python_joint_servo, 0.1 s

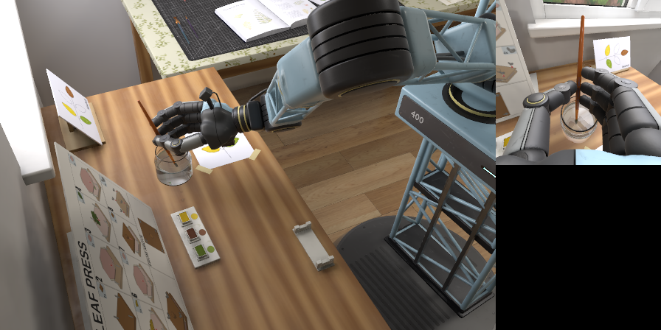R joints -12 63 -48 135 2 -73 134, 636 -371 133, 79 -53 -30, -55 -83 0, 4, tips 0 -14 176, 30 13 178, 0 13 177, -30 13 177. Torso joints 522. Camera 925 460 910, -37 -60 -71, -85 52 1
arm.servo_j([-0.208, 1.096, -0.831, 2.364, 0.040, -1.270, 2.333])
arm.gripper.move(0.004)
arm.move_thumb(0.000, -0.014, 0.176)
arm.move_index(0.030, 0.013, 0.178)
arm.move_middle(0.000, 0.013, 0.177)
arm.move_ring(-0.030, 0.013, 0.177)
torso.move(0.522)

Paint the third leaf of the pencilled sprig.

arm.servo_j([-0.182, 1.101, -0.835, 2.365, 0.019, -1.292, 2.336])
arm.gripper.move(0.000)
arm.move_thumb(0.000, -0.005, 0.173)
arm.move_index(0.030, 0.008, 0.176)
arm.move_middle(0.000, 0.007, 0.175)
arm.move_ring(-0.030, 0.008, 0.175)
